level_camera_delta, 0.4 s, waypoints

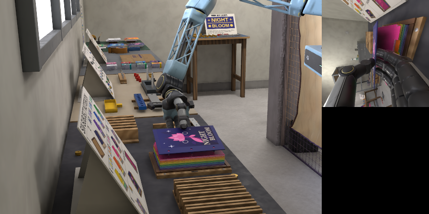R 63 426 1335, 14 31 -94, -3 95 31, 0, tips 0 -11 175, 30 9 178, 0 9 177, -30 9 177. Camera 526, -1 26 97, 100 2 0

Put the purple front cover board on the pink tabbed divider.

R501509499t500518491i500490496m500490496r500490496
